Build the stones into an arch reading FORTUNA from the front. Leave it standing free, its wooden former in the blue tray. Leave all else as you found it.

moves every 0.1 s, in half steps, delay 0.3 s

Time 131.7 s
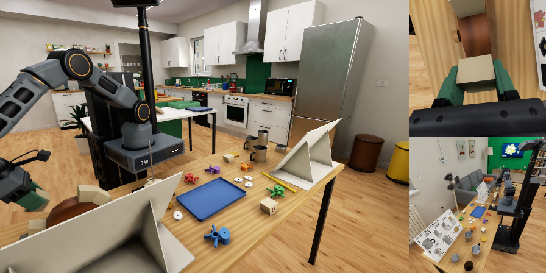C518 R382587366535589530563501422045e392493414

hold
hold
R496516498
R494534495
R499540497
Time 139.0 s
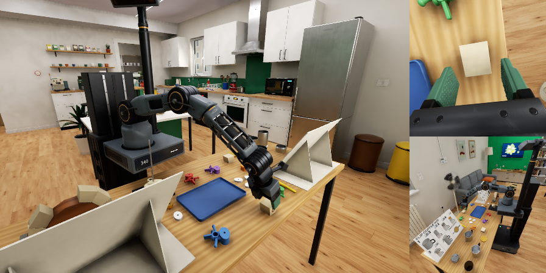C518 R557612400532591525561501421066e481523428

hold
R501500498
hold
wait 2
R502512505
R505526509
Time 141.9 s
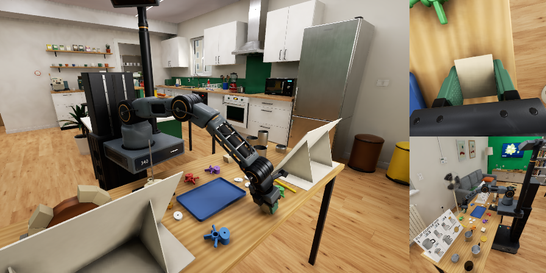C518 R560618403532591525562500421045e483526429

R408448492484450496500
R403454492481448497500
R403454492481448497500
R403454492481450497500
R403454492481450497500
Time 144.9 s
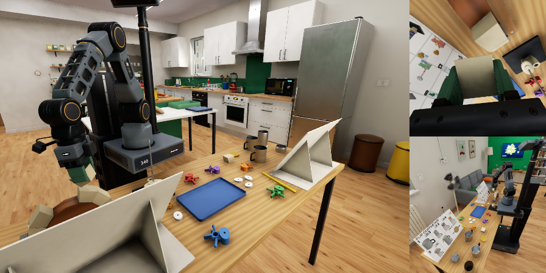C518 R404574376507600505473497596045e411471437

R462552492495466502500
R486550497496474503500
R499544502498482504500
R503526504499490502500
hold
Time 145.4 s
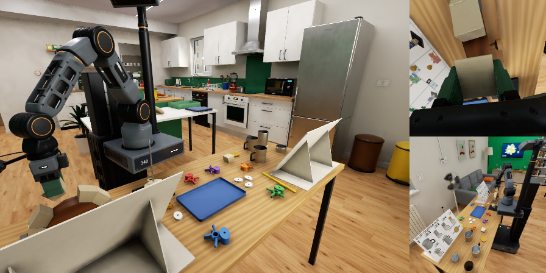C518 R389585373504600503442500581045e405476428

hold
R500500500
hold
R497506496
R496512494
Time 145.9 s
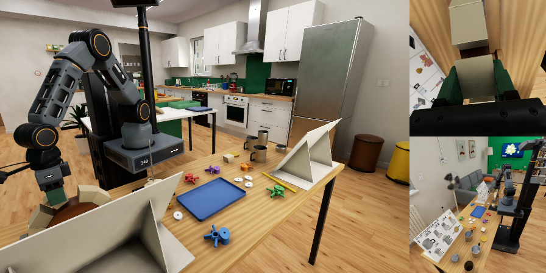C518 R389590373502600503437500577045e405478427

R495516493
R494512495500502500500
R494508495
R494506495
hold
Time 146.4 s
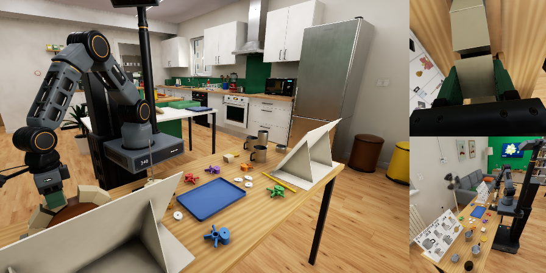C518 R388593372502600503437499577045e404480424

R498500499
hold
hold
R500500500500500500521
hold
hold
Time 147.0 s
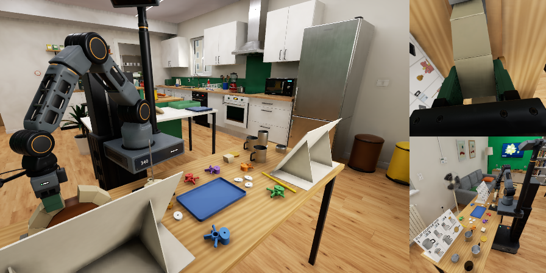C518 R387594371503600503437500578045e403481423

hold
hold
hold
R500488500
R498464499
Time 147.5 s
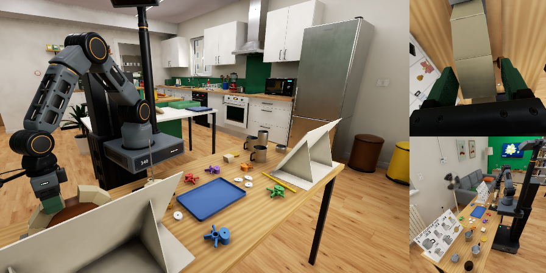C518 R387594371503600503437500578066e403481423

R502442501
R505428503
R530440512
R564468529
R587488541
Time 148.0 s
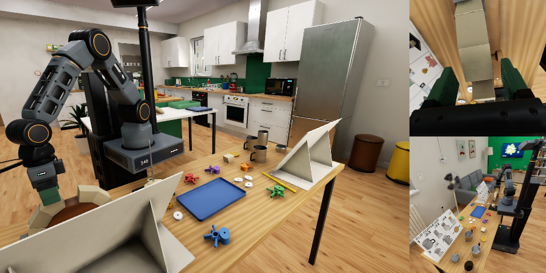C518 R388582371503600502437500578066e405476430

R593498542
R594502544502502501500
R595504547
R595504551500500500500
R592506552
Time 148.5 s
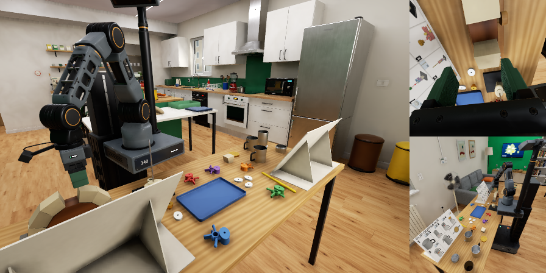C518 R409578382502600503438499578066e415469440

R591508554500500500500
R590510553
R591510556
R591510559
R589510560
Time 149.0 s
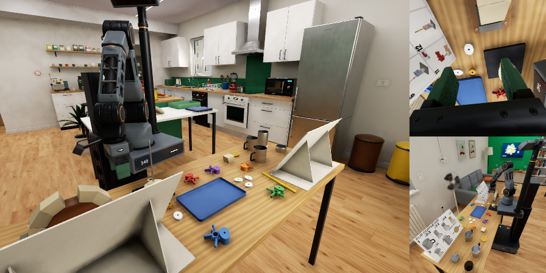C518 R434580396500600502438498578066e423466450

R586510560500502500500
R585510562
R584510564
R583510568
R582510569
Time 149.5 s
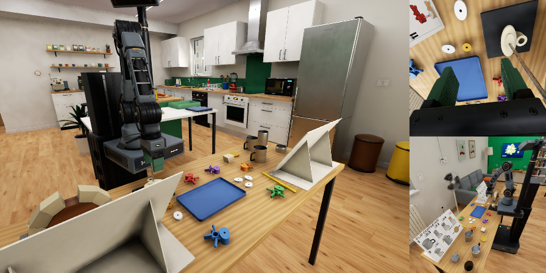C518 R457582413499600502439498579066e429465455

R580508573
R576508576
R574508577
R572508580499500497500
R569508581
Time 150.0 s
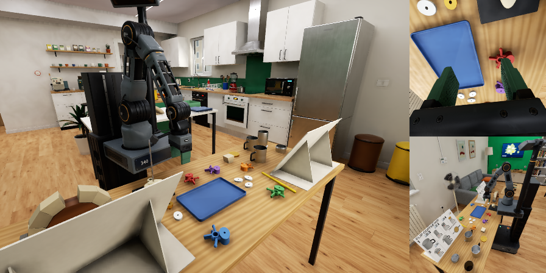C518 R480585435499600502439498579066e437466459

R567510582
R567512582
R567512585
R566514584
R566516584503502499500
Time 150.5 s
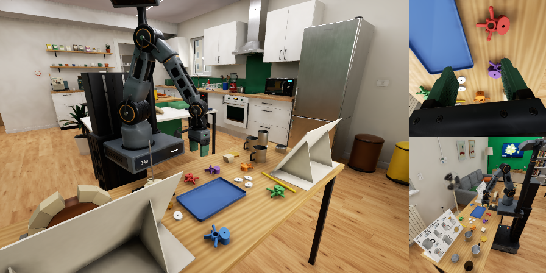C518 R497587455500600500439500579066e448469465

R565516586
R563516585
R563518585
R563518585
R563518585
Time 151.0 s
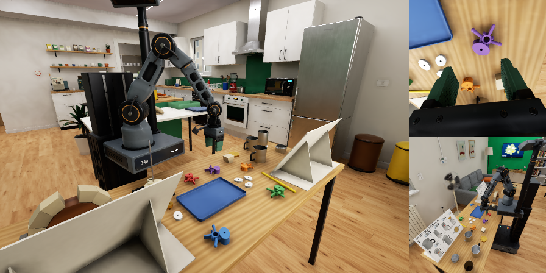C518 R514591478499600501439499579066e460475474

R564518583
R561524579
R554532571
R540538553499500497500
R522544529
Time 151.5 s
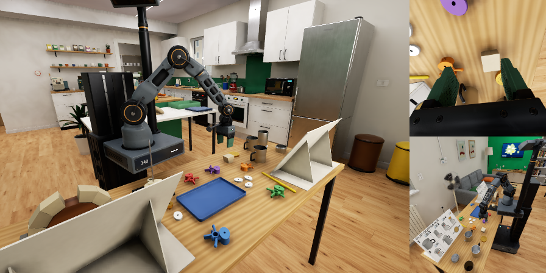C518 R530596501499600501439499579066e472486485

R510538512
hold
hold
hold
hold
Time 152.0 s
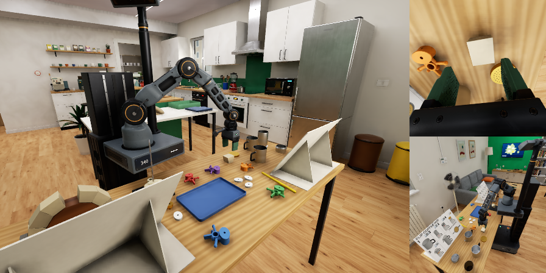C518 R536605509500600500439500579066e479495490

R494518504
R489534508
R492542507501500503500
R496540503
R498540499
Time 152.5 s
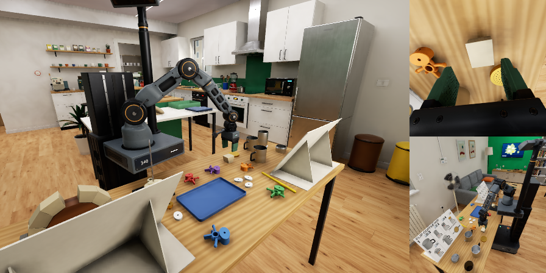C518 R535608510501600500439500579066e479497491

R500538500
R502536501
R500532500
R498518499
hold
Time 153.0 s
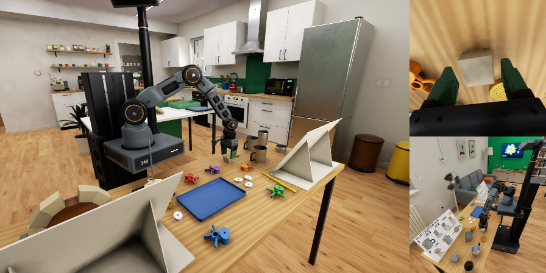C518 R534619510499600501439499580066e484504492

hold
hold
hold
R500500500500500500467
hold
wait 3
